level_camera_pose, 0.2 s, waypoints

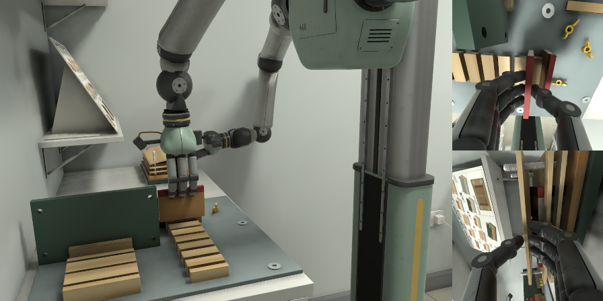R -167 285 1417, -94 8 -33, 7 100 4, 6, tips 0 -15 144, 23 9 146, 0 8 146, -23 8 147. L -111 268 857, 0 100 1, -30 -1 95, 3, tips 0 12 144, 23 -10 146, 0 -9 146, -23 -9 146. Base. Camera 1236, -1 21 98, 100 3 0
R458571604406508467507600504006t500500500i500500500m500500500r500500500 L472567464500600501470499595003t500500500i500500500m500500500r500500500 B500500500

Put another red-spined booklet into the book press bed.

R461571605406508467507600504026t500489500i500514500m500513500r500514499 L473561464500600502470498595001t500476486i500512495m500512494r500513494
